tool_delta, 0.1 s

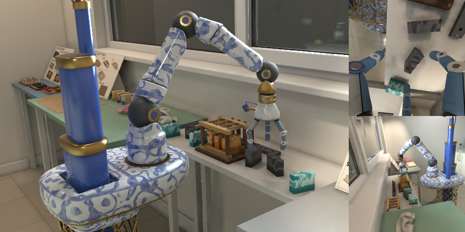R 301 510 1391, -1 100 -1, 96 1 26, 108, tips 0 -62 147, 53 31 146, -54 31 146. Base. Camera 627, -1 27 96, 100 5 0

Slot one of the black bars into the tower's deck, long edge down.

R495502511499499501501t500500500i500500500m500500500 B500500500
